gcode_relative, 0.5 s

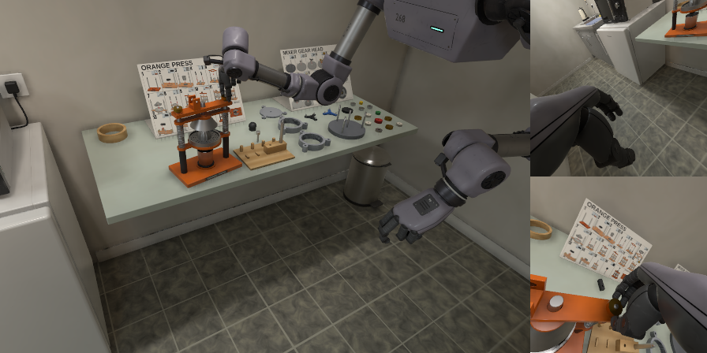R 443 -387 1043, -1 -1 -100, -12 -99 1, 21, tips 8 26 123, 22 66 125, 5 59 123, -12 43 56, -28 40 51. L 199 256 947, -14 -15 -98, -99 10 12, 59, tips 15 -9 124, 24 -84 125, 5 -84 126, -11 -40 66, -27 -37 60. Base. Camera 713 649 1479, -31 -75 -58, -94 35 6

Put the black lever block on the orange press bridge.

T1 G91 G1 X0.0 Y0.1 Z3.6 A0.0 B0.0 C1.2 S40.5
T1 M100 (thumb) 4.1 -5.9 1.5
T1 M100 (index) 0.2 4.9 0.0
T1 M100 (middle) 0.0 12.9 1.8
T1 M100 (ring) 0.1 -1.6 7.4
T1 M100 (little) 0.6 -2.7 6.1
